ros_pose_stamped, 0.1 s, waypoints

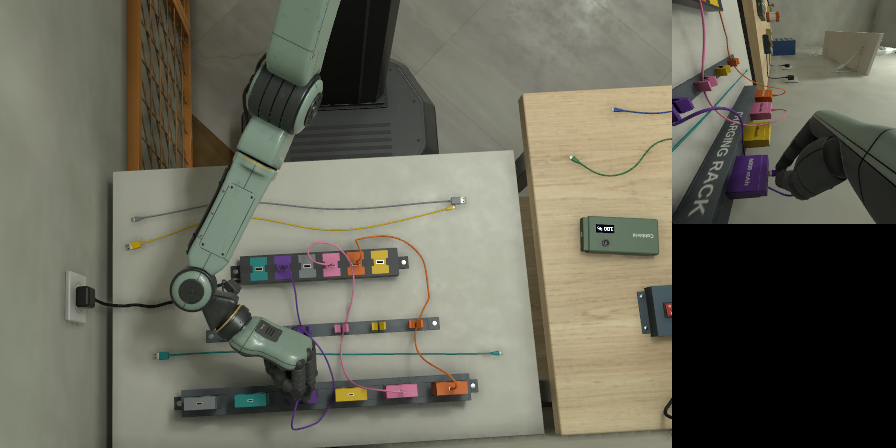R 719 -113 971, 81 16 -56, 5 94 34, 0, tips 16 49 148, 22 65 150, 8 54 75, -13 52 68. Base. Camera 686 -52 2269, -20 1 -98, 5 100 0
pose: {position: {x: 0.7192, y: -0.1128, z: 0.9709}, orientation: {x: 0.099, y: 0.878, z: 0.144, w: 0.445}}
gripper: {position: 0.0000}
thumb: {thumb_x: 0.0156, thumb_y: 0.0485, thumb_z: 0.1477}
index: {index_x: 0.0222, index_y: 0.0649, index_z: 0.1503}
middle: {middle_x: 0.0080, middle_y: 0.0536, middle_z: 0.0755}
ring: {ring_x: -0.0134, ring_y: 0.0516, ring_z: 0.0677}
base: {forward: 0.0000, left: 0.0000, turn_left: 0.000}

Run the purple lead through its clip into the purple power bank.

pose: {position: {x: 0.7202, y: -0.1127, z: 0.9672}, orientation: {x: 0.097, y: 0.881, z: 0.137, w: 0.443}}
gripper: {position: 0.0004}
thumb: {thumb_x: 0.0214, thumb_y: 0.0667, thumb_z: 0.1411}
index: {index_x: 0.0258, index_y: 0.0451, index_z: 0.1416}
middle: {middle_x: 0.0080, middle_y: 0.0537, middle_z: 0.0763}
ring: {ring_x: -0.0134, ring_y: 0.0517, ring_z: 0.0677}
base: {forward: 0.0001, left: 0.0000, turn_left: 0.000}
